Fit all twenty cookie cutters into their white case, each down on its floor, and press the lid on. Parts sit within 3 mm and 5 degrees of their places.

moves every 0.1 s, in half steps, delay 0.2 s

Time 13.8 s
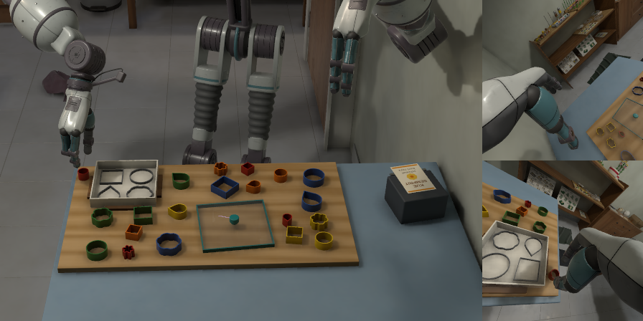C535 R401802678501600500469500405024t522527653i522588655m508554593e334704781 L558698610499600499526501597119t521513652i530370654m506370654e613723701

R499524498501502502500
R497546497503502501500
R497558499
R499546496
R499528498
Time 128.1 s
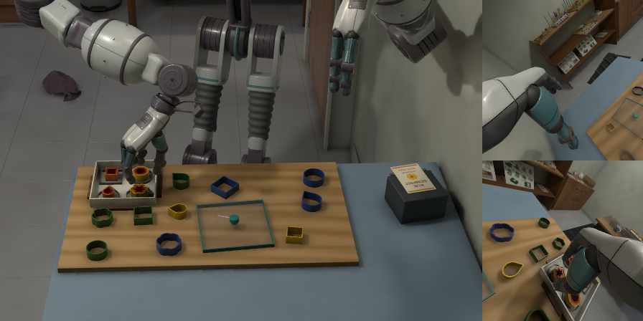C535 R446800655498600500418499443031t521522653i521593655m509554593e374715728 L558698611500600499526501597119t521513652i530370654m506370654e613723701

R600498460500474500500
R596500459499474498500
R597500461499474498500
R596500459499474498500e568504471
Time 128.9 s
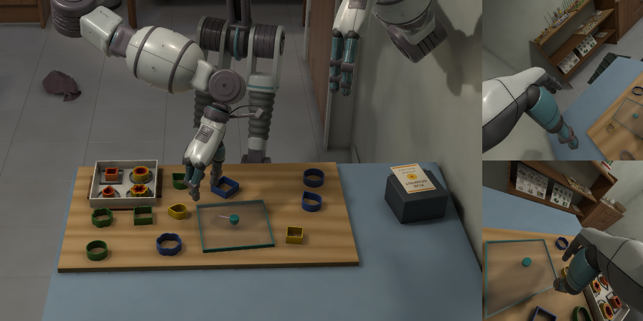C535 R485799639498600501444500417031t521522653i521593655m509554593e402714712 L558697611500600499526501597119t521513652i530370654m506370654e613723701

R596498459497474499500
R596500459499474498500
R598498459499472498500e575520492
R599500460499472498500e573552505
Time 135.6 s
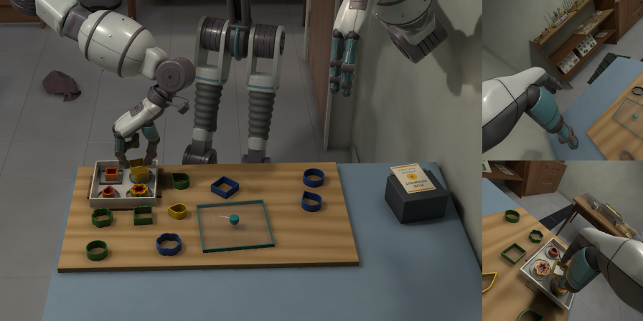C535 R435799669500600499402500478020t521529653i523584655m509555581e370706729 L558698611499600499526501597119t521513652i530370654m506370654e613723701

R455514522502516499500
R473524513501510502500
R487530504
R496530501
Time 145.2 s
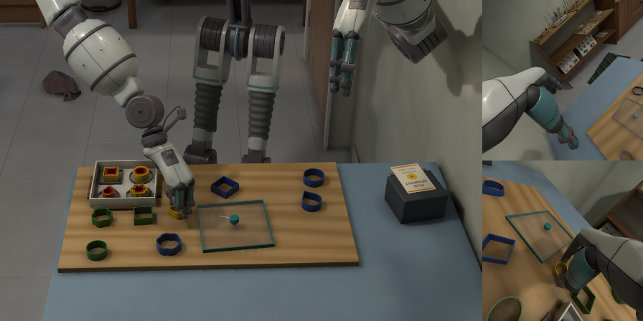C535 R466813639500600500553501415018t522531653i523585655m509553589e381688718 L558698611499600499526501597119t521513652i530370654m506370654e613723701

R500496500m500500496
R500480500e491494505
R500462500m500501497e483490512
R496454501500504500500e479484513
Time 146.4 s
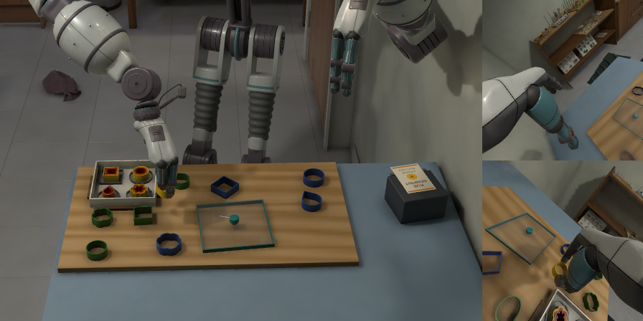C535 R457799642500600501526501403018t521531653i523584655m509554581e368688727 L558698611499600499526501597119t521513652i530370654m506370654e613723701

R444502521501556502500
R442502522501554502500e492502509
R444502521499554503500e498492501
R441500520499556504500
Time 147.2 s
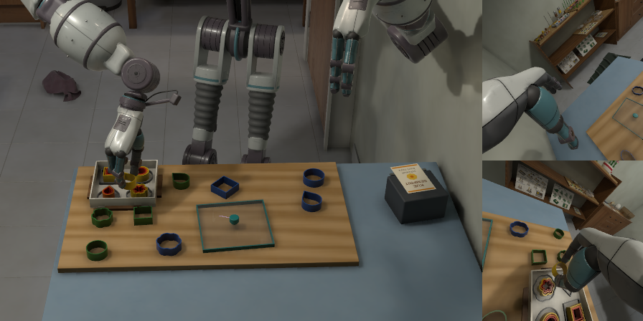C535 R433799651500600500449500414018t521531653i523584655m509554581e361695735 L558698611499600499526501597119t521513652i530370654m506370654e613723701

R462502513503536501500
R475514508501524502500
R485526505501516502500
R494534502
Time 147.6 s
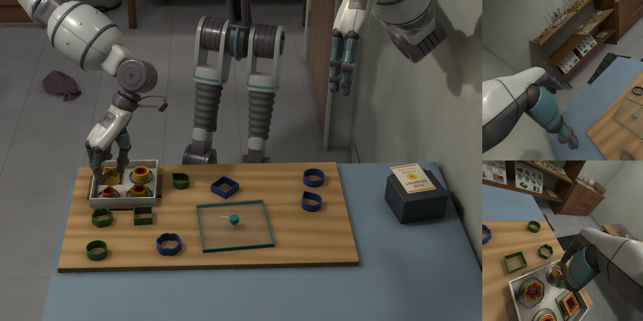C535 R422799655500600500424500436018t521531653i523584655m509554581e360697736 L558698611499600499526501597119t521513652i530370654m506370654e613723701

R497530499
R500520500501500502500
hold
hold
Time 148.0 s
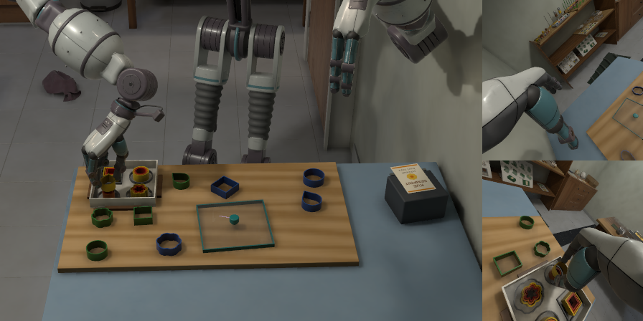C535 R420804655499600501419500441018t521531653i523584655m509554581e361701736 L558698610499600499526501597119t521513652i530370654m506370654e613723701

Rt502505499m500501499
hold
R498502501499504498500
R497502499499506498500
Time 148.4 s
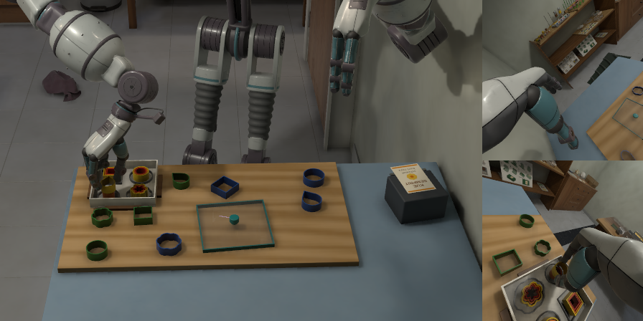C535 R420805655498600501419499441018t521531653i523584655m509555581e362701735 L558698611499600499526501597119t521513652i530370654m506370654e613723701

R497504499
hold
R500506500
R500508500
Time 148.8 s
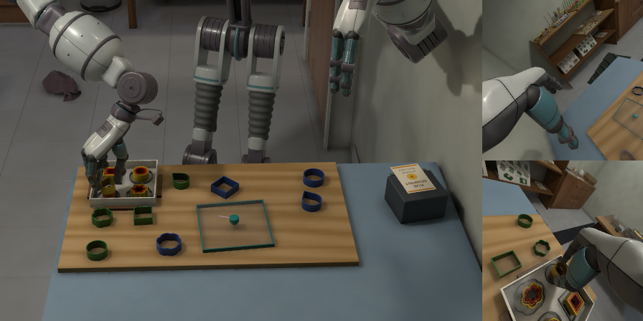C535 R420806655499600501417500444019t523530653i523584655m509555581e362702736 L558698611499600499526501597119t521513652i530370654m506370654e613723701

R500512500500498500500
R500510500500496500500
R500510500498496501500t500505500
R498510501498496501500
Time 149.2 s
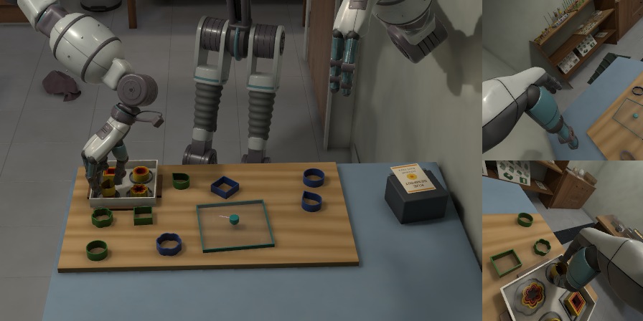C535 R420808655499600501418500443019t523530653i523584655m509555581e362703735 L558698611499600499526501597119t521513652i530370654m506370654e613723701

R498512501
R500512500
R500512500
R500510500
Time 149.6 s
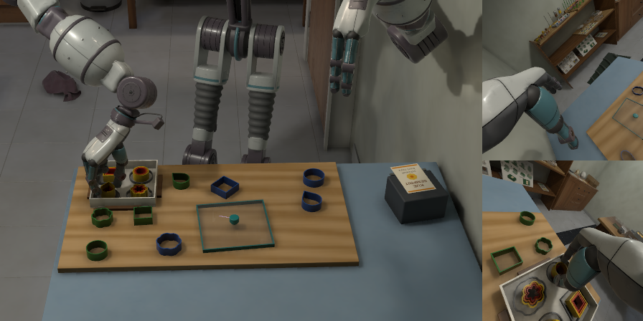C535 R419810655499600500419499441019t522530654i523584655m509555581e362704736 L558698611499600499526501597119t521513652i530370654m506370654e613723701

R500506500
hold
hold
hold
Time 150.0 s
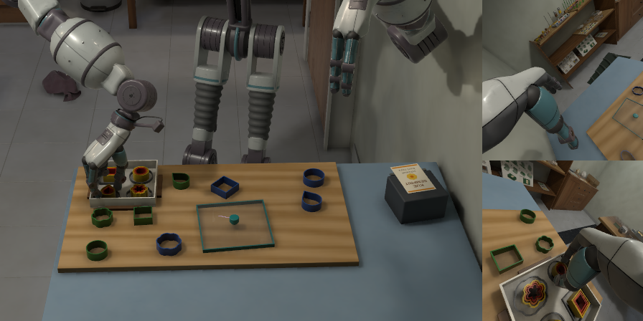C535 R420812655499600500419499441019t522530654i523584655m509555581e362705736 L558698611499600499526501597119t521513652i530370654m506370654e613723701

R498500501501496497500
R498500501501494497500t499506499
R497500499501496497500
hold
hold
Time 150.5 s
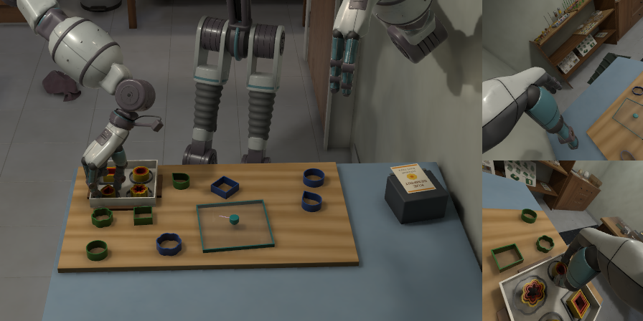C535 R419812655500600501421500439019t521530654i523584655m509555581e361704736 L558698611499600499526501597119t521513652i530370654m506370654e613723701

hold
R501500502498504501500
R501500502497508499500
hold
hold
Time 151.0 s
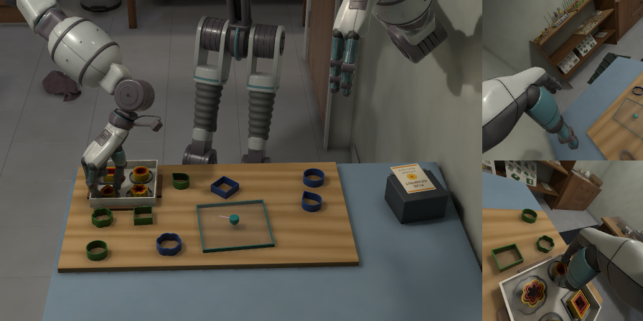C535 R419812655500600500420501440019t521530653i523584655m509555581e361705737 L558698611499600499526501597119t521513652i530370654m506370654e613723701

Rt501504499i501496499
Rt500501500i500499500
Rt500499500i500501500
hold
Rt500499500i500501500
Rt500499500i500501500
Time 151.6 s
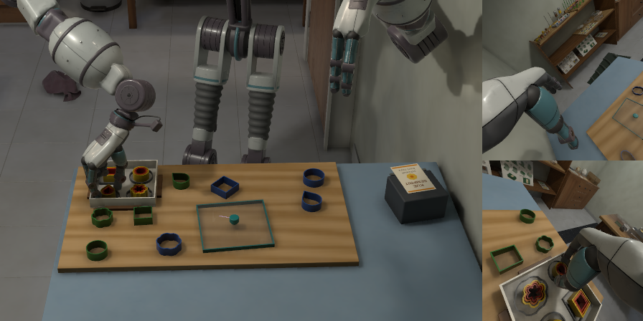C535 R419812655501600500419501442021t521529654i523585655m509555581e361705737 L558698611499600499526501597119t521513652i530370654m506370654e613723701

Rt500497500i499503500
Rt500496500i499503500
Rt501498500m500499505
Ri500501500m500500507
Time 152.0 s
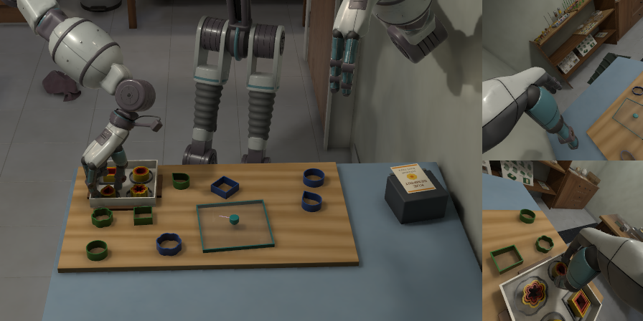C535 R419812655501600500419501442024t521527654i522588655m509555581e361705737 L558698611499600499526501597119t521513652i530370654m506370654e613723701

Rm500500508
Rm499500507
Rm499500503
Rm500500502
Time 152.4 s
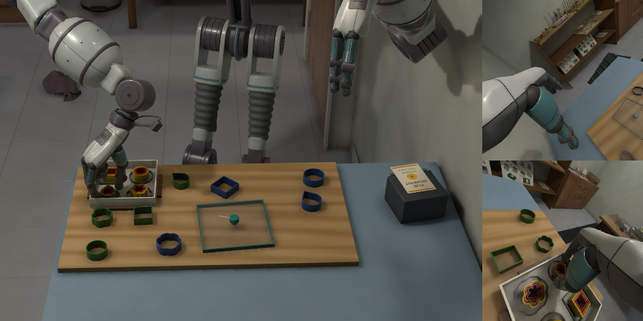C535 R419812655501600500419501442026t521526654i522589655m509555589e361705737 L558698611499600499526501597119t521513652i530370654m506370654e613723701

Rm500500502
R500496500i500501500
R500480500t500496500i499504500
R499462498t500493500i499508500
R500454494t500492500i499508500
R501456485500498500500e500468494
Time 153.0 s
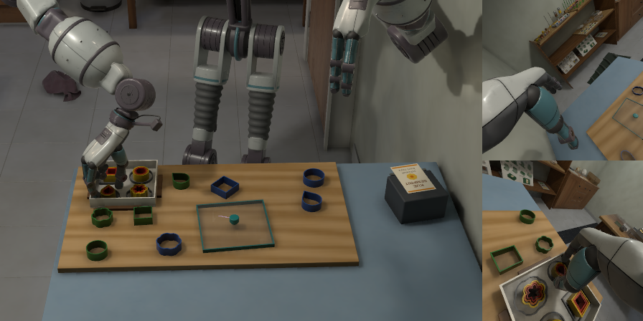C535 R419810655501600500419501442027t521525654i522591655m508554593e361704737 L558698610499600499526501597119t521513652i530370654m506370654e613723701

R502460463501494502500e508470485
R503466440501492502500
R502482417502488499500
R502492398500486500500
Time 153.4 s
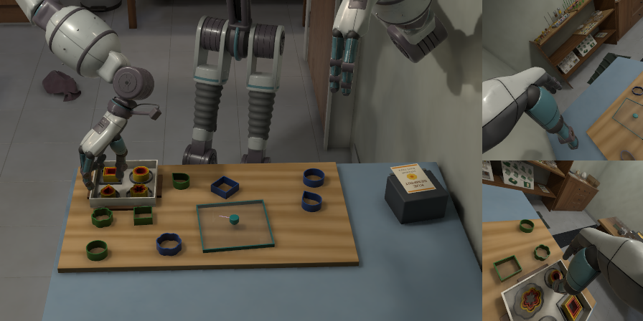C535 R419801652501600499420500440038t521518654i521599655m508554593e361698736 L558697611499600499526501597119t521513652i530370654m506370654e613723701

R503498389500484500500
R503500389498484501500
R501498390498484501500
R502500394498484501500
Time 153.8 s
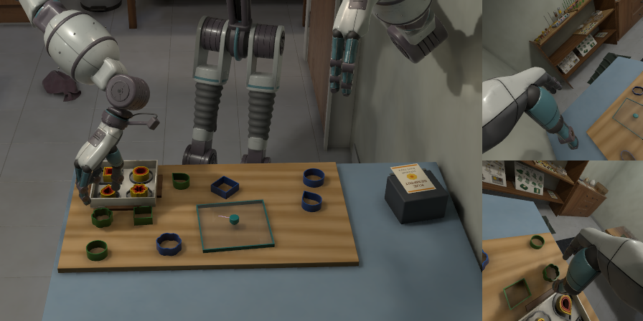C535 R420799632501600501426501433039t521517654i521599655m508554593e368697728 L558698611500600499526501597119t521513652i530370654m506370654e613723701

R502500406498486501500
R500504426498490501500
R500518449498492501500
R500536468
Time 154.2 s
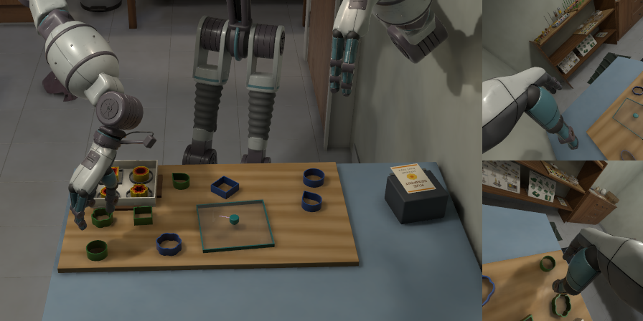C535 R420799611500600502434501425039t521517654i521599655m508554593e380699720 L558698611500600499526501597119t521513652i530370654m506370654e613723701

R499546485
R500544494
R499528498
R500510500
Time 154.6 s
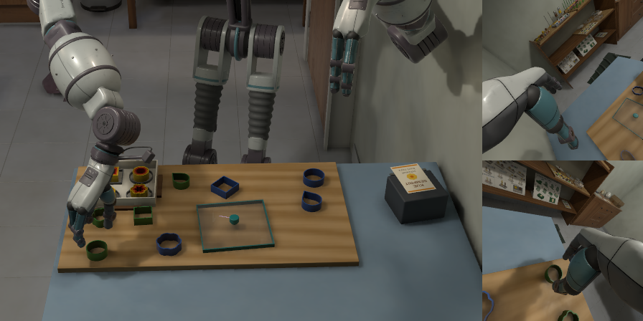C535 R420804603500600502436501423039t521517654i521599655m508554593e387703717 L558698611500600499526501597119t521513652i530370654m506370654e613723701

R498500501498500501500
hold
R501504502
R500512500
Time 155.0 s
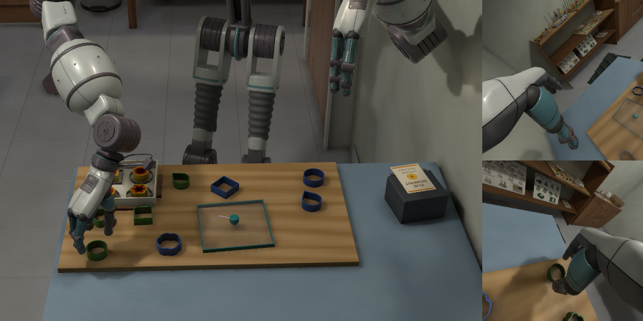C535 R420808603500600501436500423039t521517654i521599655m508554593e388705717 L558698611499600499526501597119t521513652i530370654m506370654e613723701

R500524500498498501500
R500528500
R498524501
R498512501
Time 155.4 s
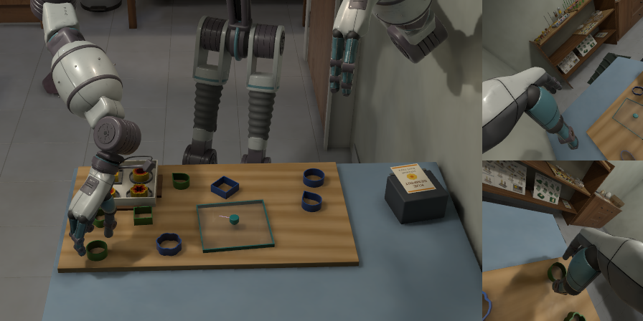C535 R420810603499600500437500423039t521517654i521599655m508554593e388707717 L558698611499600499526501597119t521513652i530370654m506370654e613723701

hold
hold
hold
Rt500507500i500496500
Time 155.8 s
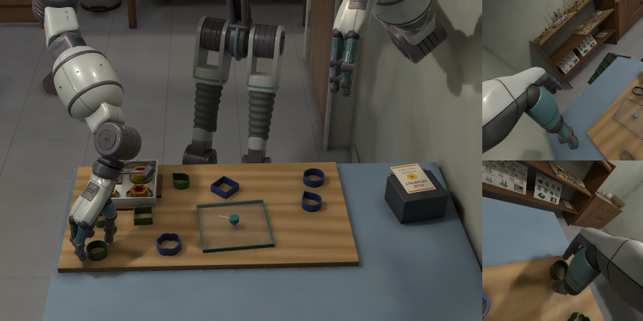C535 R420813603499600500437499422039t521517654i521599655m508554593e389709717 L558698611499600499526501597119t521513652i530370654m506370654e613723701

Rt500508500i501493500
hold
Rt500505500i501494500
Rt500501499i500497499
Rt500505499i500494499m500500497
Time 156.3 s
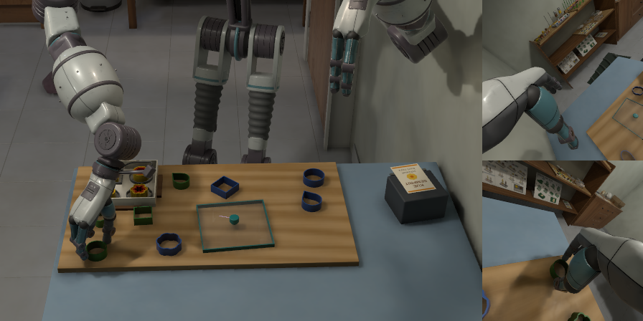C535 R420814603499600500437499422029t521524654i522593655m508554593e389709717 L558698611499600499526501597119t521513652i530370654m506370654e613723701

Ri500494499m500499496
Rt501506499m500500496
Rm500500496
Rm500500496
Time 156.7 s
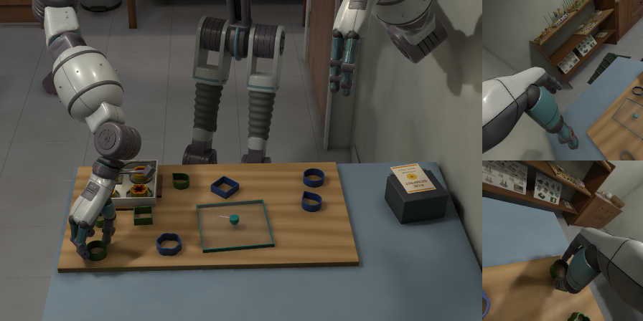C535 R420813603499600500437499422027t521525653i522591655m508554590e389709717 L558698611499600499526501597119t521513652i530370654m506370654e613723701

Ri501494499m500500496
R500490500m500500496
R500470500
R501454504m500501497
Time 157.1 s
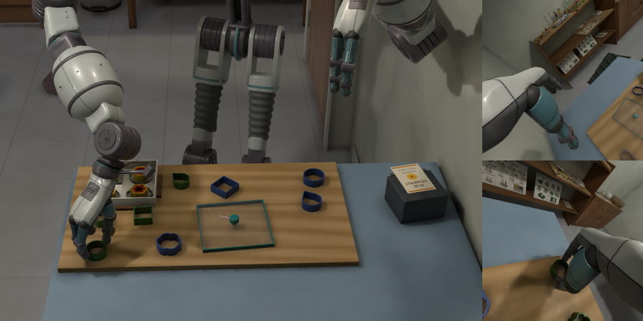C535 R420813603499600500437499422026t522526653i522591655m508554585e389709717 L558698611499600499526501597119t521513652i530370654m506370654e613723701

R503452509
R507456527
R509454546502502499500
R517462568
